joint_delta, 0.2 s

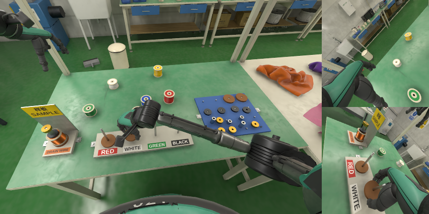R joints 35 22 -64 108 26 -68 24, 385 71 58, -2 -1 -100, 70 71 -2, 52, tips 14 12 125, 24 79 125, 6 79 125, -10 42 56, -22 41 51. L joints 63 46 -38 76 63 -74 -2, 624 322 268, 0 -1 -100, -96 29 -1, 96, tips 15 12 123, 24 -105 124, 6 -106 125, -10 -40 66, -21 -39 60. Torso joints 338. Base. Head -8 49. Camera 95 -11 569, 62 -9 -78, -13 -99 1

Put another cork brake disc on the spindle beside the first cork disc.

R501480488454501501490485t501516498i499493499m500493499r500500500l501499501 Lt500500500i499500500r500500500l500500500 B500500500 E499500
